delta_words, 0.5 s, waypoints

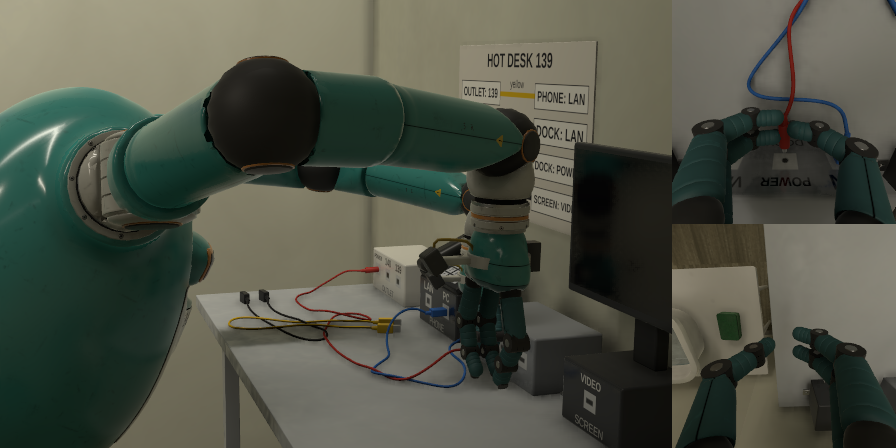R 166 317 985, -1 100 0, -30 0 95, 19, tips 0 -18 145, 12 17 147, -12 17 147. L 208 433 1408, -4 100 -1, -23 0 97, 4, tips 0 11 128, 12 -8 130, -12 -10 130. Base. Camera 471, 0 17 99, 100 0 0

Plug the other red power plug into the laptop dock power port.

R right 0 open 1t500500500i500500500m500500500 L right 15 down 1 away 4 tipaway 0 close 4t500482488i500515491m500516490
